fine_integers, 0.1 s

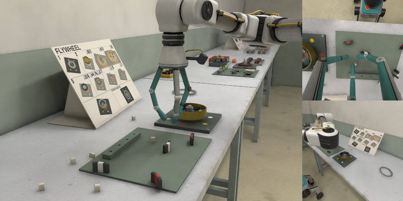R 497 -190 78, 0 0 -100, 44 90 0, 28, tips 0 -20 199, 17 10 199, -18 10 199. Base. Camera 207 598 356, 39 -88 -26, -91 -41 0
49695,-19033,7826,7171,30584,74,2790,0,-2045,19947,1743,995,19947,-1777,1028,19935,0,0,0

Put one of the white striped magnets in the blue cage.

48675,-14926,6427,8095,30358,73,2807,0,-2051,19944,1766,966,19974,-1722,957,19929,2,-5,1
